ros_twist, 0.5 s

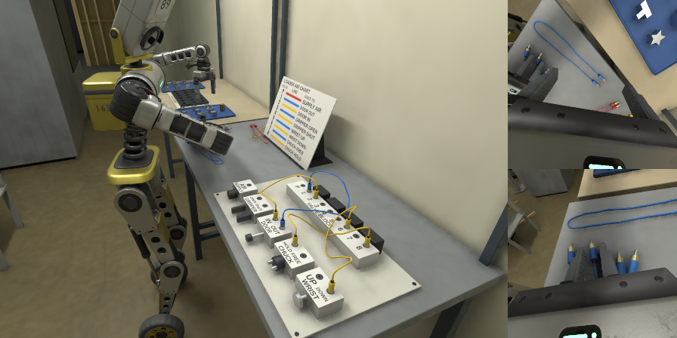R 195 270 895, -38 78 -49, 90 43 0, 24. L 260 440 1067, 0 0 -100, 64 77 0, 110. Base. Camera 282 -1121 1491, 12 86 -49, 99 -14 0

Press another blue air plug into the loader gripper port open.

right_twist: {linear: {x: 0.001, y: 0.001, z: 0.016}, angular: {x: 0.00, y: 0.00, z: 0.00}}
right_gripper: {position: 0.000}
left_twist: {linear: {x: 0.000, y: 0.000, z: 0.000}, angular: {x: 0.00, y: 0.00, z: 0.00}}
left_gripper: {position: 0.110}
cmd_vel: {linear: {x: 0.000, y: 0.000}, angular: {z: 0.000}}
